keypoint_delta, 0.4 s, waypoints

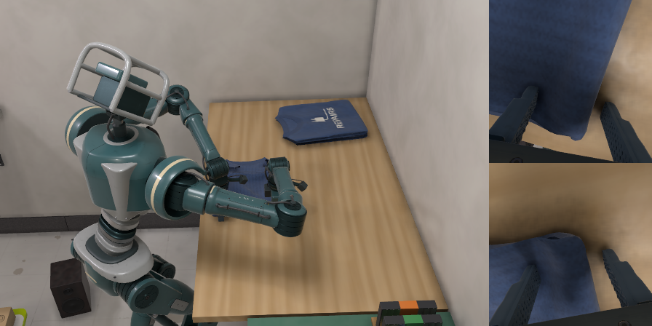R 72 1260 1417, -1 99 15, 2 15 -99, 66. L -125 1261 1417, -1 99 14, 2 14 -99, 66. Base. Camera 2079, -2 60 80, 100 3 0

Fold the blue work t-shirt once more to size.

R500503500 L500502499500501502500500502
